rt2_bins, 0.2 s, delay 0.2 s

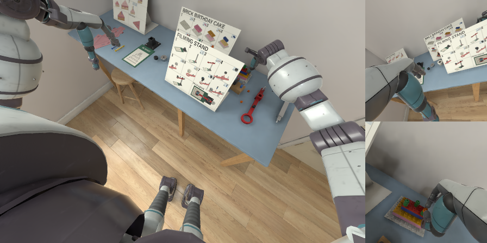R 922 -205 78, 8 7 -99, 96 -29 5, 1, tips 24 42 133, 27 71 135, 9 55 79. L 491 449 347, 0 0 -100, -100 0 0, 119, tips 21 14 152, 30 -130 154, 6 -130 154. Base. Camera 160 19 679, 39 13 -91, 31 -95 0

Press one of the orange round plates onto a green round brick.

0 128 128 128 128 128 128 255 128 128 128 128 128 128 128 128 128 128 128 128 128 128 128 0 128 128 128 128 128 128 128 128 128 128 128 128
